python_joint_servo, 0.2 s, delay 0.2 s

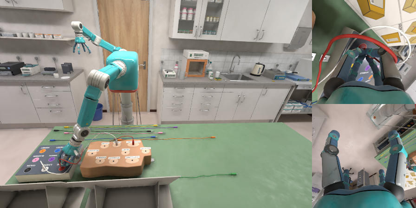R joints 104 45 -53 91 113 -115 -13, 398 -125 1396, -1 0 -100, 0 100 0, 126, tips 0 -73 123, 72 0 123, 0 72 123, -72 0 123. L joints 36 98 -105 85 139 12 -140, 273 759 937, 48 35 -80, 1 91 41, 1, tips 0 11 120, 5 0 122, 0 -3 121, -15 0 122. Torso joints 616. Base. Camera -155 1350 1625, -10 -88 -47, -99 9 5
right.servo_j([1.816, 0.781, -0.928, 1.583, 1.970, -2.014, -0.228])
right.gripper.move(0.126)
right.move_thumb(0.000, -0.073, 0.123)
right.move_index(0.072, 0.000, 0.123)
right.move_middle(0.000, 0.072, 0.123)
right.move_ring(-0.072, 0.000, 0.123)
left.servo_j([0.620, 1.717, -1.839, 1.477, 2.418, 0.214, -2.441])
left.gripper.move(0.001)
left.move_thumb(0.000, 0.011, 0.120)
left.move_index(0.005, 0.000, 0.122)
left.move_middle(0.000, -0.003, 0.121)
left.move_ring(-0.015, 0.000, 0.122)
torso.move(0.616)
base.move(0.000, 0.000, 0.000)

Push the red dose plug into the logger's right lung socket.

left.servo_j([0.618, 1.715, -1.838, 1.474, 2.416, 0.212, -2.439])
left.gripper.move(0.000)
left.move_thumb(0.000, -0.008, 0.106)
left.move_index(-0.028, 0.000, 0.091)
left.move_middle(0.000, 0.028, 0.092)
left.move_ring(0.018, 0.000, 0.096)
